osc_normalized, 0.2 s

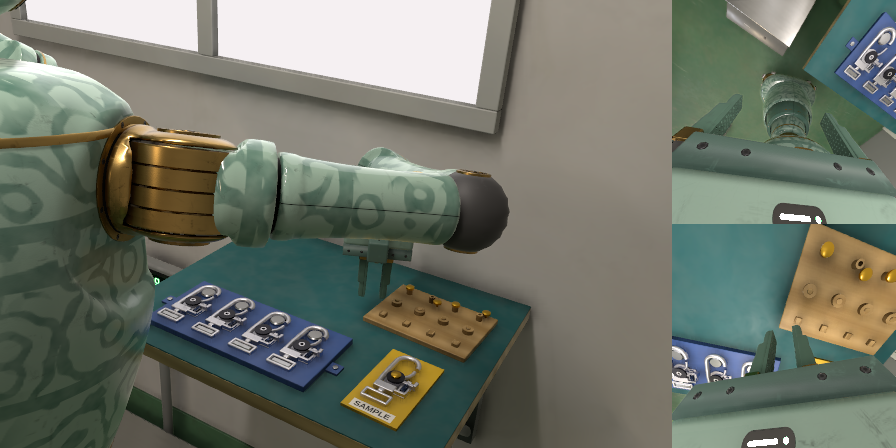R 482 -389 62, 4 2 -100, 14 -99 -2, 24. L 318 99 199, 0 0 -100, 1 -100 0, 110. Camera -477 -493 629, 89 16 -42, 21 -98 6

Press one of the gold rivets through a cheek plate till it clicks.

[0.258, -0.162, -0.008, -0.019, 0.035, 0.000, 0.56, 0.000, 0.000, 0.000, 0.000, 0.000, 0.000, -1.00]
